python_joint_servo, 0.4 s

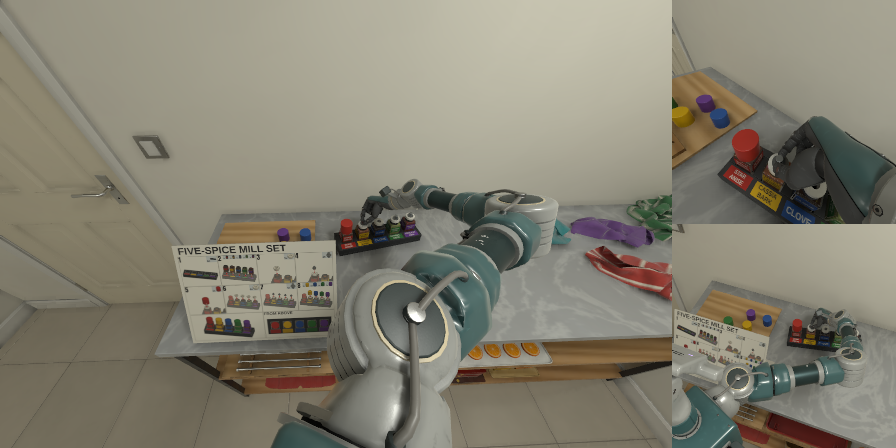R joints 102 127 -125 73 138 -34 -27, 185 -694 121, 35 33 -88, 67 -74 -1, 1, tips 15 36 124, 16 59 125, 7 45 64, -10 42 57, -22 41 52. Torso joints 844. Base. Head -70 45. Camera 77 -84 709, 24 -66 -71, -94 -34 0
arm.servo_j([1.788, 2.214, -2.190, 1.274, 2.402, -0.600, -0.478])
arm.gripper.move(0.001)
arm.move_thumb(0.015, 0.036, 0.124)
arm.move_index(0.016, 0.059, 0.125)
arm.move_middle(0.007, 0.045, 0.064)
arm.move_ring(-0.010, 0.042, 0.057)
arm.move_little(-0.022, 0.041, 0.052)
torso.move(0.844)
base.move(0.000, 0.000, 0.000)
head.move(-1.222, 0.780)

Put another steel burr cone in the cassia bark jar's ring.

arm.servo_j([1.799, 2.211, -2.203, 1.270, 2.401, -0.594, -0.480])
arm.gripper.move(0.000)
arm.move_thumb(0.016, 0.042, 0.122)
arm.move_index(0.017, 0.053, 0.123)
arm.move_middle(0.006, 0.045, 0.064)
arm.move_ring(-0.011, 0.043, 0.057)
arm.move_little(-0.021, 0.041, 0.053)
head.move(-1.221, 0.780)
